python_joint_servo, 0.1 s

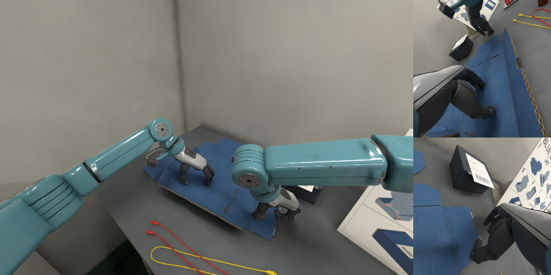R joints 115 16 -109 100 87 -105 160, 504 -129 825, -4 6 -100, 19 -98 -6, 26, tips 16 19 107, 16 75 107, 6 44 74. L joints 82 25 -58 69 90 -76 -50, 617 103 817, 1 0 -100, -11 99 0, 56, tips 16 -14 124, 21 -85 125, 4 -85 125. Torso joints 170. Base. Head 8 31. Camera 218 11 1245, 85 12 -52, 13 -99 0
right.servo_j([2.000, 0.282, -1.902, 1.740, 1.511, -1.825, 2.788])
right.gripper.move(0.026)
right.move_thumb(0.016, 0.019, 0.107)
right.move_index(0.016, 0.075, 0.107)
right.move_middle(0.006, 0.044, 0.074)
left.servo_j([1.431, 0.440, -1.011, 1.202, 1.569, -1.330, -0.865])
left.gripper.move(0.056)
left.move_thumb(0.016, -0.014, 0.124)
left.move_index(0.021, -0.085, 0.125)
left.move_middle(0.004, -0.085, 0.125)
torso.move(0.170)
base.move(0.000, 0.000, 0.000)
head.move(0.135, 0.547)

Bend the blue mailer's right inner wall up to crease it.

right.servo_j([2.000, 0.278, -1.902, 1.730, 1.511, -1.826, 2.780])
right.move_thumb(0.016, 0.018, 0.107)
right.move_middle(0.006, 0.044, 0.075)
left.servo_j([1.402, 0.436, -1.015, 1.175, 1.563, -1.311, -0.901])
left.gripper.move(0.073)
left.move_thumb(0.015, 0.000, 0.124)
left.move_index(0.021, -0.091, 0.125)
torso.move(0.169)
